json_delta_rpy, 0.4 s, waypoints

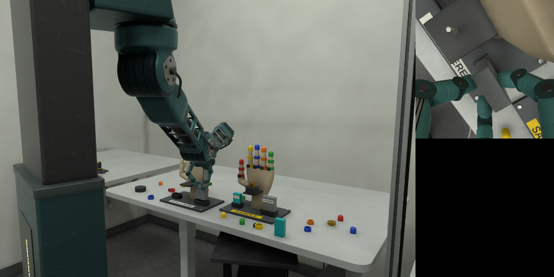R 496 393 94, 6 21 -98, 69 -72 -12, 23, tips 0 -18 150, 22 12 153, -15 9 150. Base. Camera -257 -669 459, 59 79 -14, 80 -60 0

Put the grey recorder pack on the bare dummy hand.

{"arm": {"position": {"x": 0.4, "y": 0.5, "z": -2.4}, "grip": 0.06, "thumb": {"thumb_x": 0.0, "thumb_y": 5.5, "thumb_z": -2.8}, "index": {"index_x": -15.2, "index_y": -8.9, "index_z": -7.4}, "middle": {"middle_x": 8.1, "middle_y": -4.3, "middle_z": -4.1}}}
